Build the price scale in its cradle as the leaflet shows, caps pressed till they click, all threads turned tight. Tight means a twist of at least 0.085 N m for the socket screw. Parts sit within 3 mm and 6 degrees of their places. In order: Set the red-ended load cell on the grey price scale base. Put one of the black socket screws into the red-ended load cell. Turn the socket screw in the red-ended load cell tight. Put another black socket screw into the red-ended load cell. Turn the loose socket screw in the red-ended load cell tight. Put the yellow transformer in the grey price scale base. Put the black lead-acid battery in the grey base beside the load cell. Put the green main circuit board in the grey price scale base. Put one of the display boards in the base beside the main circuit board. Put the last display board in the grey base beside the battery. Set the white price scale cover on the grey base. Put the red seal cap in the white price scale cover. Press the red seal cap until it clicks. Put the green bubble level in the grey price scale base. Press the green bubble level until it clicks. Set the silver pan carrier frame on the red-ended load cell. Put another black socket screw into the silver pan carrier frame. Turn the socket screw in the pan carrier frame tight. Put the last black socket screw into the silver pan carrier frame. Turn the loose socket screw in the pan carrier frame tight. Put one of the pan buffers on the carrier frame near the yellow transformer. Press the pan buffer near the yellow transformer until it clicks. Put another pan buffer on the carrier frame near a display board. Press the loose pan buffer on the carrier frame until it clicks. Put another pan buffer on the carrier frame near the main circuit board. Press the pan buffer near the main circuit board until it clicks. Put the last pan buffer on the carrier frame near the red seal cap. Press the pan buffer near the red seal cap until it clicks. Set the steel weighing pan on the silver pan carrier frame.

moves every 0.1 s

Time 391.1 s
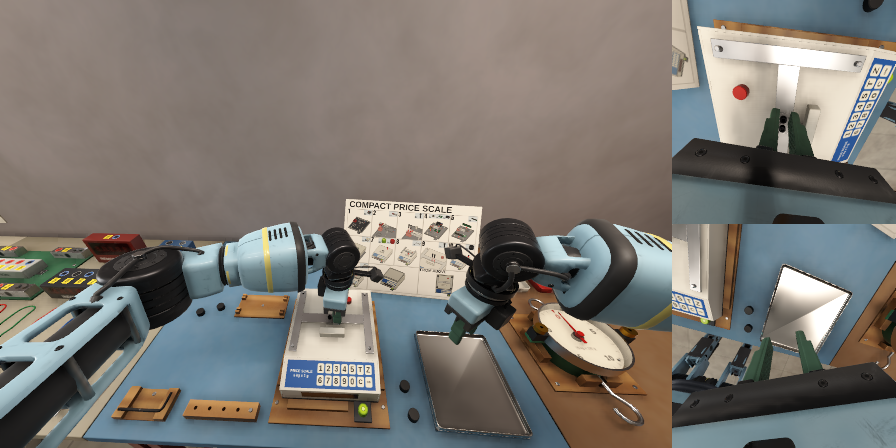C533 R562609313500600500588500548033e628554274 L500628339500600500494500400014e430567308

L499500503500447500500
L499499502500456500500
L500500501500472500500
L500500500500498500493
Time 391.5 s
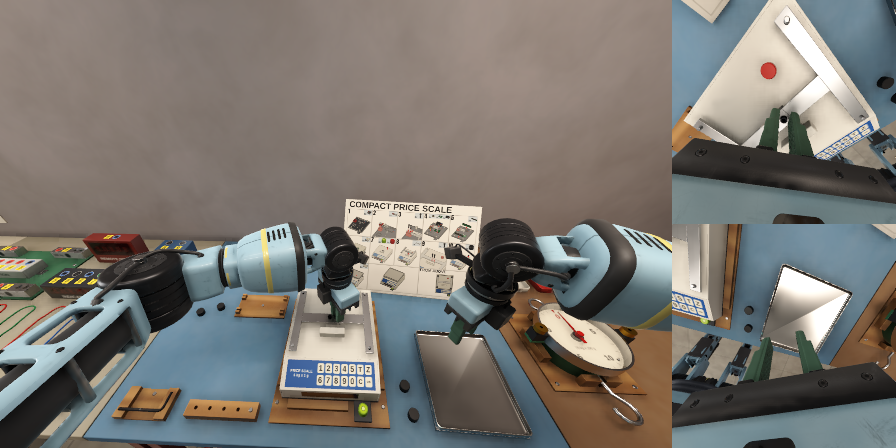C533 R562609313500600500588500548033e628554274 L499628340500600500554500416014e429568307

L501500499500527500500
L500500498500546500500e500494502
L500500498500552500500
L499500498500553500497
